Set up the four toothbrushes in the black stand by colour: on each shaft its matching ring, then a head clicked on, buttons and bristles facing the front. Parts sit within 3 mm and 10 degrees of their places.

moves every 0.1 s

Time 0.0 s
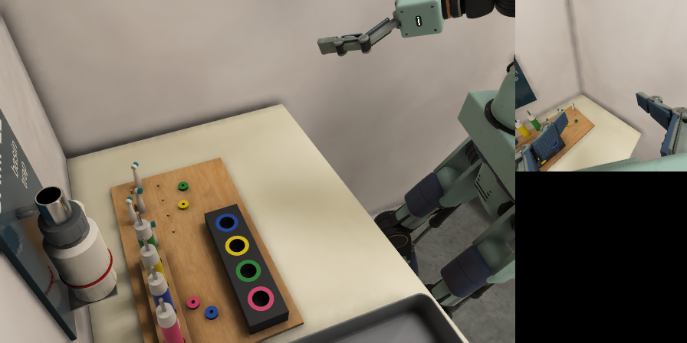C546 R533582423415535538531476592138e659512432

hold
B505499500
B517495500
B533490500
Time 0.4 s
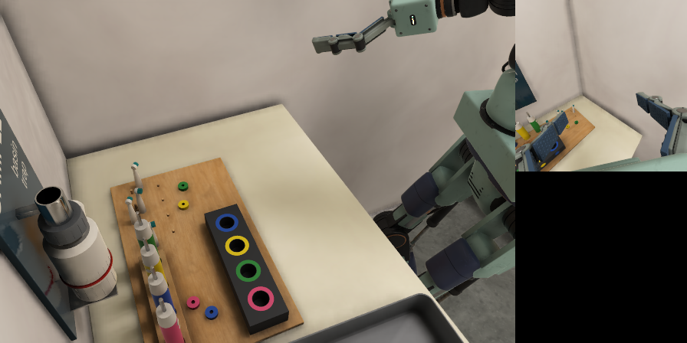C546 R529582424414535538531476592138e656512433

B544487500
B547486500
B541488500
B530491500
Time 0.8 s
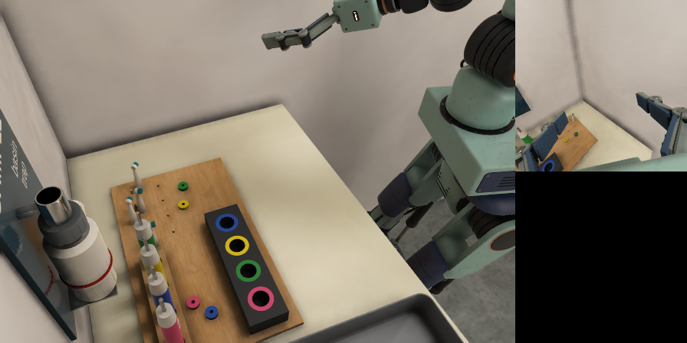C546 R508582428415535538531476592138e636512436

B513496500
hold
hold
hold
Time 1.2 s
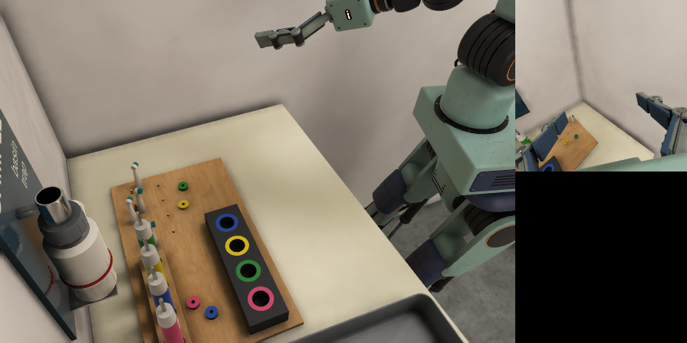C546 R508582428415535538531476592138e633512437

hold
hold
hold
hold
R497501498499500500500
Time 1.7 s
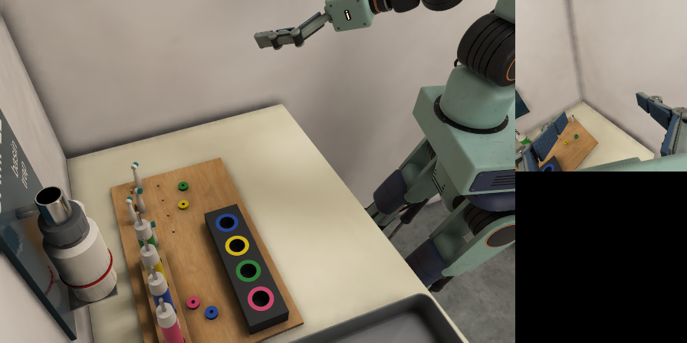C546 R507582428415535538531476592138e633512437

R493503495497499500500
R487506492495498499500
R481508488492498499500
R476509485491498499500
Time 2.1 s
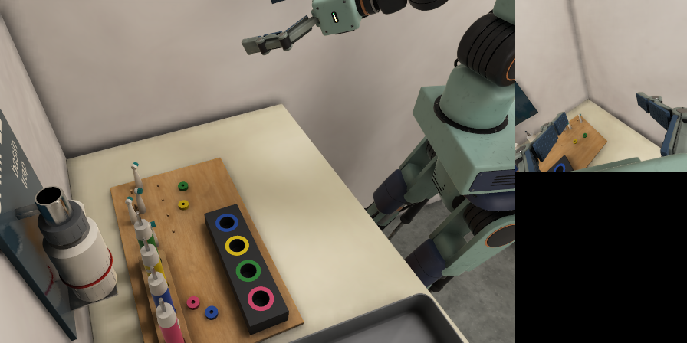C546 R500585424414539533529484594138e628511435

R472512483489497498500e474497492
R468514481488497498500e470497491
R464516479487497498500e467498486
R461518478486497497500
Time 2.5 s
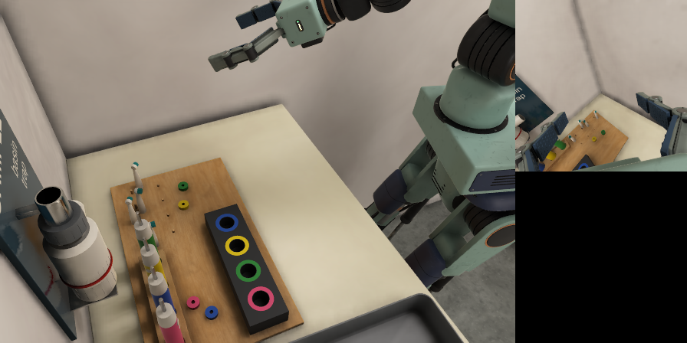C546 R486591416415548522525501597138e615510430

R459519479486496497500
R459520480486497497500
R458522480487497496500e462508471
R459522481489497496500e463511466
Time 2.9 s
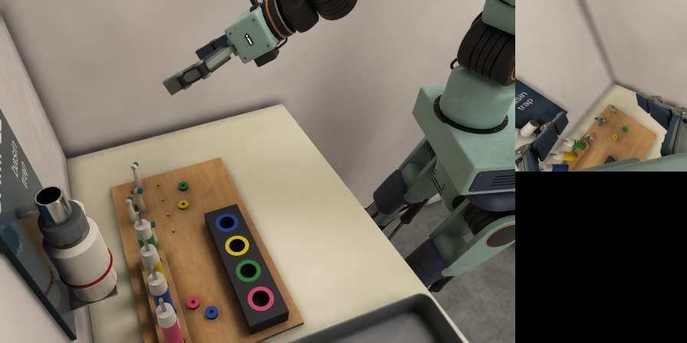C546 R467601407417556508522519596138e598512419

R462521480491496496500e465514464
R464521483492497495500e466518463
R467520483494497494500e470521463
R471518482496497494500e472524462
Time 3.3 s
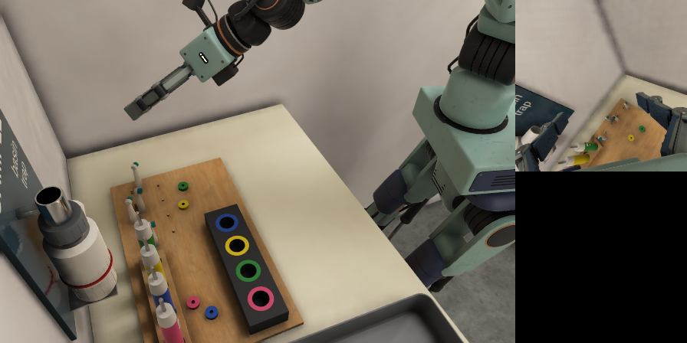C546 R452610400422563499520527594138e583520403

R476517482498497493500
R480514482500497493500
R485513482502497492500e484529464
R489512482503498492500e487530464
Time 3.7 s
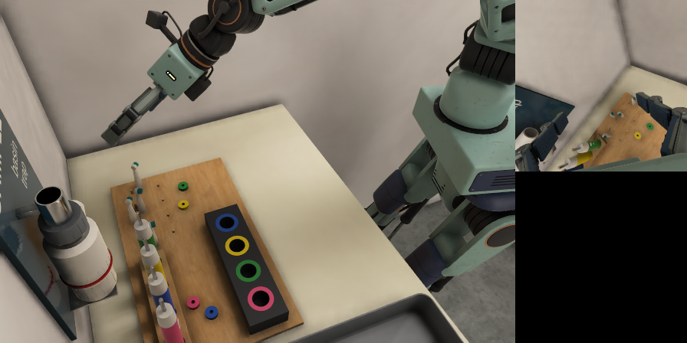C546 R444617392431572496519524595138e574532386

R493509482505499493500e491530466
R497507483506499493500e495529469
R500506483507499494500e497528472
R502505484507500495500e499527475
